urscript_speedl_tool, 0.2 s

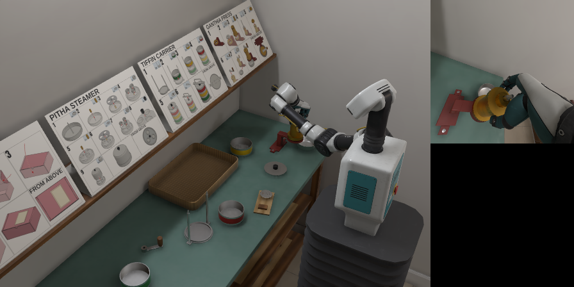R 401 1263 2040, 2 100 1, 79 -2 61, 66, tips 16 5 124, 24 87 126, 6 86 126, -10 43 56, -22 42 51. Base. Camera 1457, 0 57 82, 100 0 0

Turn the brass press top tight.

speedl(in_tool([0.001, 0.003, 0.001, 0.00, 0.01, -1.98]), a=5)
rq_move(44)
set_thumb([-0.002, -0.028, 0.000])
set_index([0.000, 0.024, 0.000])
set_middle([-0.001, 0.028, 0.000])
set_ring([0.002, -0.003, 0.013])
set_little([0.001, -0.010, 0.010])
set_base([0.000, 0.000, 0.00])
